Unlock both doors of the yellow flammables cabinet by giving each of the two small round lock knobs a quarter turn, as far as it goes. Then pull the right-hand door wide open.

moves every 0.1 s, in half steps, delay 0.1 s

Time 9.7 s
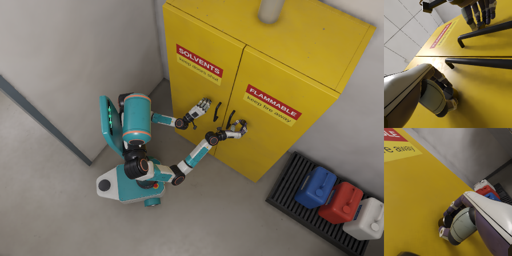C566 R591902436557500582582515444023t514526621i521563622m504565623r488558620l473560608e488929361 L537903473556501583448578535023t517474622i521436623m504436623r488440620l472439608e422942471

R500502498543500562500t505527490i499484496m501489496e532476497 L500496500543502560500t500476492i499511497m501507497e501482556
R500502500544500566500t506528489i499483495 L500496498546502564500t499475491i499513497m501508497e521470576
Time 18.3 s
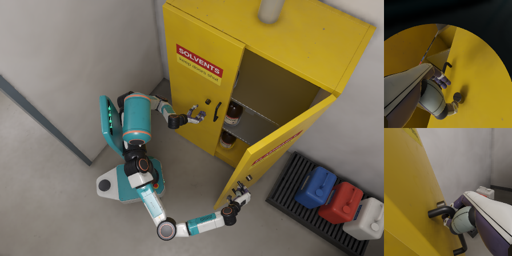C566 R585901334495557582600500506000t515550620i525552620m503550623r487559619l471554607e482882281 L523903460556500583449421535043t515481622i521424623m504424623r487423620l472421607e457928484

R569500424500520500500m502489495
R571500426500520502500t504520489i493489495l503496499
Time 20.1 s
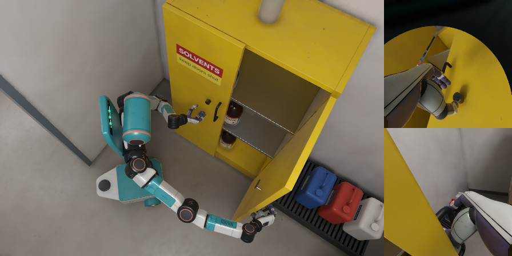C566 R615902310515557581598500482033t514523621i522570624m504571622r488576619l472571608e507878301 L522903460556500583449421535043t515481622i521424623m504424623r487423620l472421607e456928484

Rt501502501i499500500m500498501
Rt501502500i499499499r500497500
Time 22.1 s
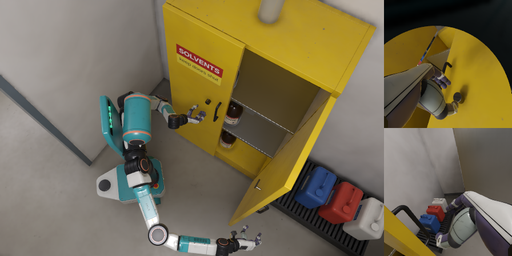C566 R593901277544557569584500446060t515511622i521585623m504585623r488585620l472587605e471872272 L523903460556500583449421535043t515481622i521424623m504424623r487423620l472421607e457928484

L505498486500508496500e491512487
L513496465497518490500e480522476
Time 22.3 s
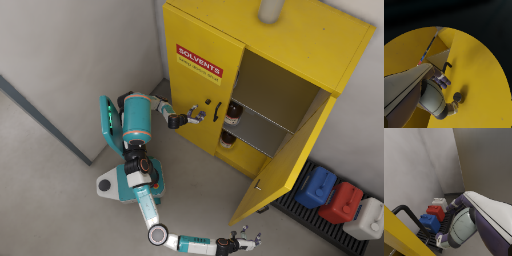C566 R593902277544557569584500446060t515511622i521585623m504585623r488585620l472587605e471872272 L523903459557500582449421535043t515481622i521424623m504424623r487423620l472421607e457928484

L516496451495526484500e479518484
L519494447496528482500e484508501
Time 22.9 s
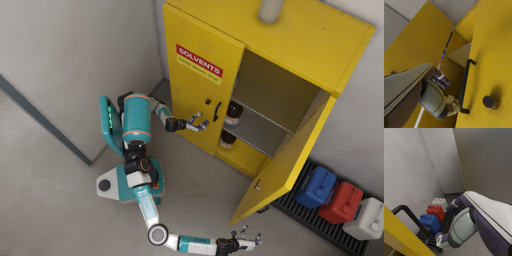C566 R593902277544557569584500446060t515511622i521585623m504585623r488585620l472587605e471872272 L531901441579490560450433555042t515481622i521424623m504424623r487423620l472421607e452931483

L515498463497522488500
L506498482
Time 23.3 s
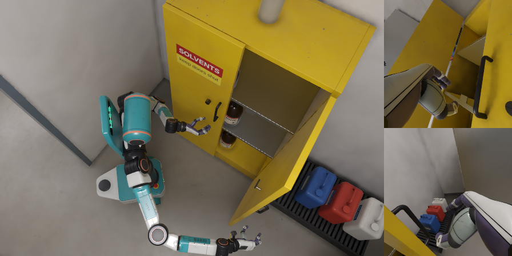C566 R593902277544557569584500446060t515511622i521585623m504585623r488585620l472587605e471872272 L533900436584486552452437561043t515481622i521424623m504424623r487423620l472421607e451931484

hold
hold
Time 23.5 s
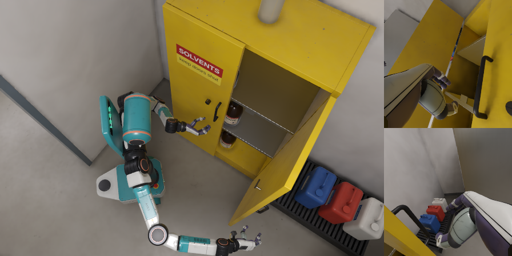C566 R593902277544557569584500446060t515511622i521585623m504585623r488585620l472587605e471872272 L533900436584486552452437561043t515481622i521424623m504424623r487423620l472421607e451931484

hold
hold
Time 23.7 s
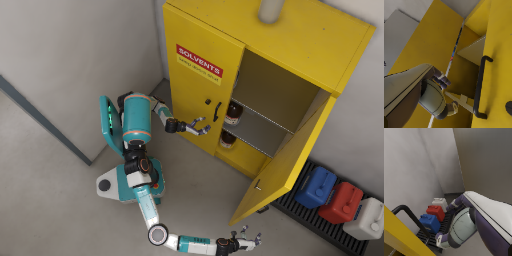C566 R593902277544557569584500446060t515511622i521585623m504585623r488585620l472587605e471872272 L533900436584486552452437561043t515481622i521424623m504424623r487423620l472421607e451931484

hold
hold
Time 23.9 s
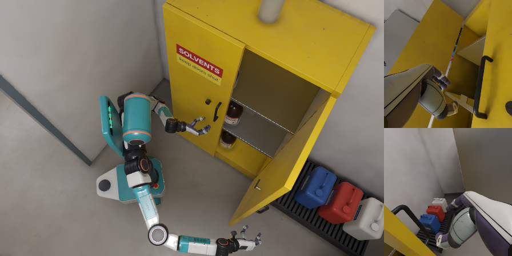C566 R593902277544557569584500446060t515511622i521585623m504585623r488585620l472587605e471872272 L533900436584486552452437561043t515481622i521424623m504424623r487423620l472421607e451931484

done
